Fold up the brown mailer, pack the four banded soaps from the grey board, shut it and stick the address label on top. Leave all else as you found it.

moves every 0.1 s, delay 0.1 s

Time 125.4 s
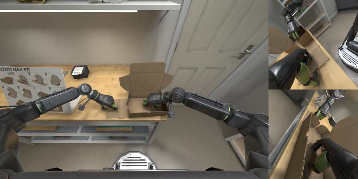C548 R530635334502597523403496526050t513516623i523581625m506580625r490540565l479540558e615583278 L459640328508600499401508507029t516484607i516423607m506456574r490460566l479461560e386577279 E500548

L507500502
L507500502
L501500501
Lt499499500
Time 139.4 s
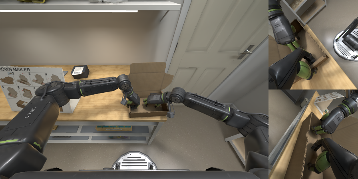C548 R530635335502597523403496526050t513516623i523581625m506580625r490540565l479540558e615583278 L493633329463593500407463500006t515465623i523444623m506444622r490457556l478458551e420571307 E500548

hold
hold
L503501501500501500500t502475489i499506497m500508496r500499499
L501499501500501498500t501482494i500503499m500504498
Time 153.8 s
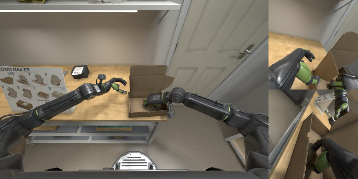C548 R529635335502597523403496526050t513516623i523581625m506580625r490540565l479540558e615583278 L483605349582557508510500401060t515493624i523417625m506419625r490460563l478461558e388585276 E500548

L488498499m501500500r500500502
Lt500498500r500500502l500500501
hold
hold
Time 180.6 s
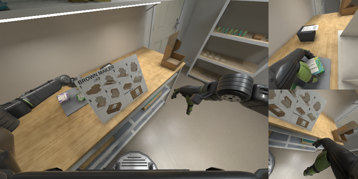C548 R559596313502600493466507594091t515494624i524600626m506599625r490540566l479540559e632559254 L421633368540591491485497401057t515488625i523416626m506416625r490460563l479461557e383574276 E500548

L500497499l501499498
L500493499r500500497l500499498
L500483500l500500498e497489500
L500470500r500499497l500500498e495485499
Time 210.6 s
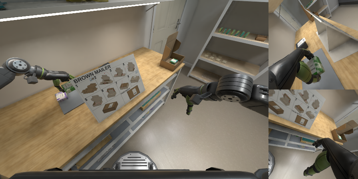C548 R559596313502600493466507594091t515494624i524600626m506599625r490540566l479540559e632559254 L398600344502600499434501425057t516490624i523418625m506418625r490458556l478458551e370556256 E500548

L505466470498481497500
L506466469498481497500
L506466468498482497500
L506466467498482496500
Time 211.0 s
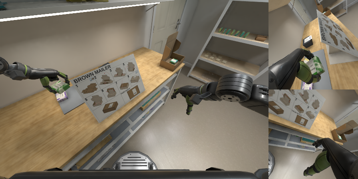C548 R559596313502600493466507594091t515494624i524600626m506599625r490540566l479540559e632559255 L400586331506600498457500410057t516490624i523418625m506418625r490458556l478458551e367551242 E500548

L507466467498481496500e499497473
L507468469499481496500e500500476
L508469470499482496500e500502480
L508470472499482497500
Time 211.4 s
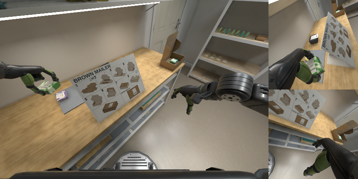C548 R559595313502600493466507594091t515494624i524600626m506599625r490540566l479540559e632559255 L403572318512599499484501401057t516490624i523418625m506418625r490458556l478458551e367549230 E500548

L509471474499481497500
L509472475499481497500
L509474477500483497500
L506483485500489498500
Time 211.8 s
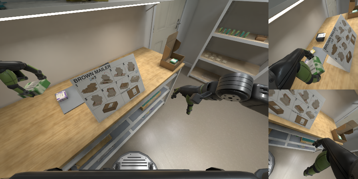C548 R559596313502600493466507594091t515494624i524600626m506599625r490540566l479540559e632559255 L407560307516599502512501401057t516490624i523418625m506418625r490458556l478458551e367549225 E500548

hold
hold
hold
hold
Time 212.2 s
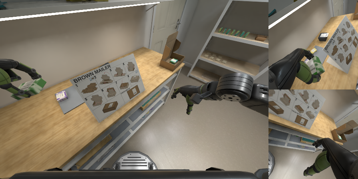C548 R559596313502600493466507594091t515494624i524600626m506599625r490540566l479540559e632559255 L408558305517599504518500402057t516490624i523418625m506418625r490458556l478458551e367549225 E500548

hold
B503497500
B508492500
B513486500
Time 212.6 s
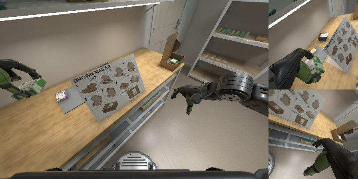C548 R559595313502600493466507594091t515494624i524600626m506599625r490540566l479540559e633559255 L408558305517598503518500402057t516490624i523418625m506418625r490458556l478458551e368549225 E500548

B519480500
B524475500
B529470500
B533466500
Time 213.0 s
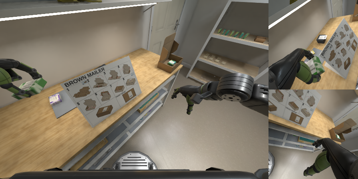C548 R560595313502600493466507594091t515494624i524600626m506599625r490540566l479540559e631559254 L408558305517598503518500402057t516490624i523418625m506418625r490458556l478458551e366549224 E500548

B537461500
B540458500
B543455500
B546452500
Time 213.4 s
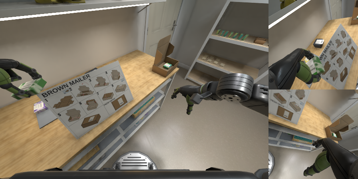C548 R559595313502600493466507594091t515494624i524600626m506599625r490540566l479540559e630559253 L408558305517598503518500402057t516490624i523418625m506418625r490458556l478458551e365549223 E500548

B548450500
Lt500479497i500510499r500499500 B549449500
L501499500 B550448500
B550448500
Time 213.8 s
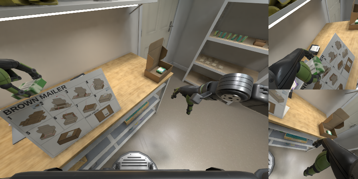C548 R559596313502600493466507594091t515494624i524600626m506599625r490540566l479540559e629559252 L408558305517599503518500402057t515490624i524418625m506418625r490458556l478458551e365549222 E500548

B549449500
B548450500
B546452500
B543455500
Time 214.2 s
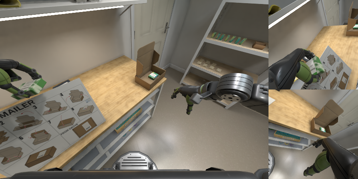C548 R559596313502600493466507594091t515494624i524600626m506599625r490540566l479540559e629559252 L408558305517599503518500402057t515490624i524418625m506418625r490457556l478458551e365549222 E500548

B540458500
B537461500
B533465500
B529470500
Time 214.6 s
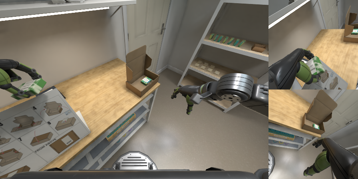C548 R559596313502600493466507594091t515494624i524600626m506599625r490540566l479540559e630559253 L408558305517599503518500402057t515490624i524418625m506418625r490457556l478458551e365549222 E500548

B524476500
B518481500
B513486500
B508492500
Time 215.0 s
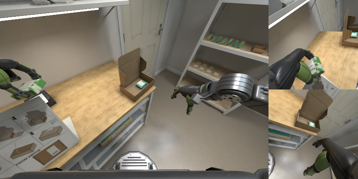C549 R559596312502600493466507594091t515494624i524600626m506599625r490540566l479540559e631559253 L408558304517599503518500402057t515490624i524418625m506418625r490457556l478458551e366549223 E500548

hold
hold
hold
Lt502479497
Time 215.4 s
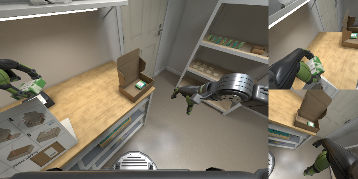C548 R559595313502600493466507594091t515494624i524600626m506599625r490540566l479540559e632559255 L408558305517599503518500402057t515490624i524418625m506418625r490457556l478458551e367549224 E500548

hold
hold
hold
hold
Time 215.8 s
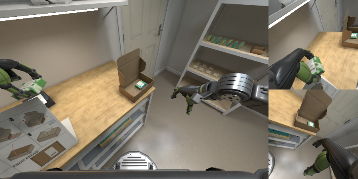C548 R559596313502600493466507594091t515494624i524600626m506599625r490540566l479540559e632559255 L408558305517599503518500402057t516490624i524418625m506418625r490457556l478458551e367549224 E500548

hold
L522498507500498500500
L545497515500495501500
L555497520499494501500
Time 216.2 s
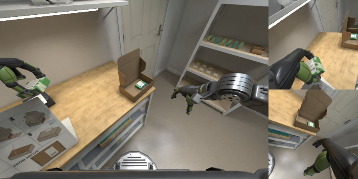C548 R559595313502600493466507594091t515494624i524600626m506599625r490540566l479540559e633559256 L414558307517599504520500402057t516490624i524418625m506418625r490457556l478458551e368549229 E500548

L555496521499494501500
L554496520499494501500e522489580
L554496518500494501500e529481571
L554496517500494501500e534472560
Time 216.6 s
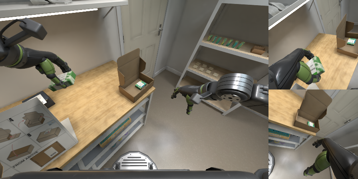C548 R559596313502600493466507594091t515494624i524600626m506599625r490540566l479540559e632559255 L436557316514599504529499404057t516490624i524418625m506419625r490457556l478458551e372545261 E500548

L553496516500494501500e538464549
L553495517499494501500e542459541
L553494517499493502500e547453533
L551491517499490503500e554449526
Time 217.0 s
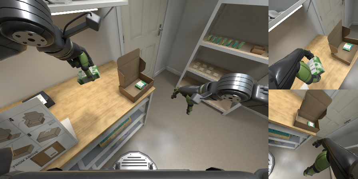C548 R559596313502600493466507594091t515494624i524600626m506599625r490540566l479540559e632559255 L459555324511599504538499408057t516490624i524418625m506419625r490457556l478458551e388531284 E500548

L549488516499487503500e559449518
L545493516498486503500e560457513
L539502517498487503500e556474513
L530517519499489502500e545495517
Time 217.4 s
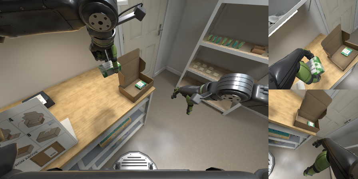C548 R559596313502600493466507594091t515494624i524600626m506599625r490540566l479540559e632559255 L479552332505600503555500417057t516490624i524418625m506419625r490457556l478458551e412510293 E500548

L523531521499492501500e535510520
L519541522499495501500e530518520
L518544522500496501500
L518545522500496500500
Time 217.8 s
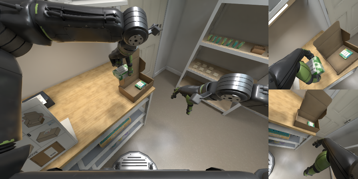C548 R559596313502600493466507594091t515494624i524600626m506599625r490540566l479540559e632559255 L489567342502600502564500423057t516490624i524418625m506419625r490457556l478458551e429511300 E500548

L519544522500495500500
L518545522499495501500
L518545522499496501500e532528512
L517545522500496500500e532530510
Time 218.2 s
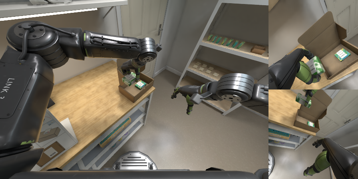C548 R559595313502600493466507594091t515494624i524600626m506599625r490540566l479540559e632559254 L497586352501600500570500428057t516490624i524418625m506419625r490457556l478458551e441523308 E500548

L515544523500496500500e529538509
L507543523500496500500e519547508
L497542523e508550506
Re500502500 L489541520e500551503
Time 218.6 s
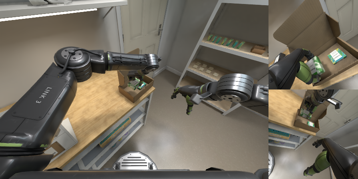C548 R559596313502600493466507594091t515494624i524600626m506599625r490540566l479540559e631559254 L502606362500600500574500432057t516490624i524418625m506419625r490457556l478458551e453539312 E500548

L485539515500499500500e497546501
L488537509e499540498
L493535504e501536496
L497531500e502531495
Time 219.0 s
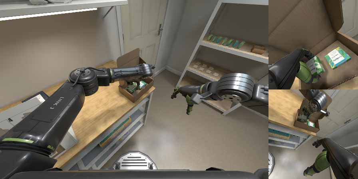C549 R559595312502600493466507594091t515494624i524600626m506599625r490540566l479540559e632559254 L498623368500600499574500433057t516490624i524418625m506419625r490457556l478458551e452559312 E500548

L499526499e503526494
L499514499
L499503499
hold
